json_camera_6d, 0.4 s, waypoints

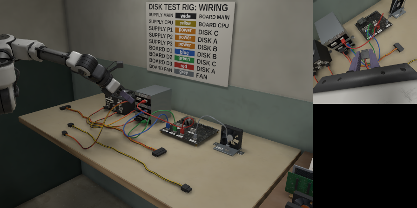R -110 -21 1151, 65 55 52, 42 31 -85, 24. Base. Camera 549, 0 -94 -34
{"arm": {"position": [-0.110, -0.021, 1.151], "rotation": [0.631, -0.775, 0.027, 0.417, 0.310, -0.854], "gripper": 0.024}, "base": [0.000, 0.000, 0.000]}

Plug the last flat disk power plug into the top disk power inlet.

{"arm": {"position": [-0.138, -0.034, 1.254], "rotation": [0.481, -0.845, 0.234, 0.726, 0.234, -0.647], "gripper": 0.000}, "base": [0.000, 0.000, 0.000]}
